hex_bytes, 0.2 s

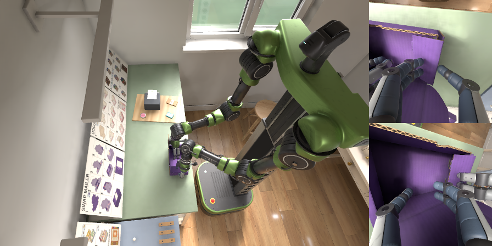R 23 1329 554, 5 83 -56, 25 -55 -80, 43, tips 0 -46 150, 12 15 147, -12 15 147. L 51 1316 452, -21 98 3, 9 5 -99, 27, tips 0 22 145, 12 -21 147, -12 -21 147. Base. Camera 1387, 5 85 52, 100 -6 0

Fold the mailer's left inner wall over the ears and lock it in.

81A7B96937FE78F848BFA8008C57F6800800800800800800800800800800800800CB08008008008008067F2800800800800800800
